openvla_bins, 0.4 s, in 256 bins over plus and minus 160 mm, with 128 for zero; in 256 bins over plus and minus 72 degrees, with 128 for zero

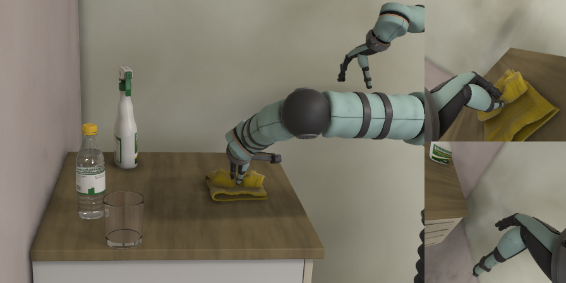R 382 -161 1800, -3 95 30, -59 -26 76, 81, tips 13 -10 103, 18 89 104, 3 90 105. L 65 92 1670, -6 84 54, 11 54 -83, 2, tips 12 -32 105, 18 -47 106, 3 -48 106. Camera 627, 3 -95 -30

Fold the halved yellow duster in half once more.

128 128 128 128 128 128 255 128 128 128 128 128 128 128 128 128 128 128 128 128 128 128 255 128 165 127 128 92 123 128 101 126
